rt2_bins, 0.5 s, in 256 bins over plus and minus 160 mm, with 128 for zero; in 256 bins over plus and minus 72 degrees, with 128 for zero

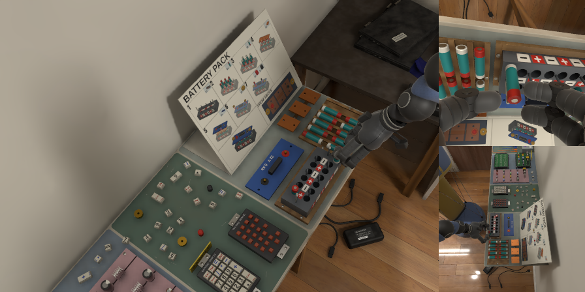R 687 -160 110, 31 34 -89, -58 81 11, 23, tips 0 -24 158, 15 22 160, -15 22 160. Base. Camera 227 318 1092, 53 -15 -83, -40 -91 -9

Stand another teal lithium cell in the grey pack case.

0 133 131 116 101 159 118 216 128 128 128 128 128 128 128 128 128 128 128 128
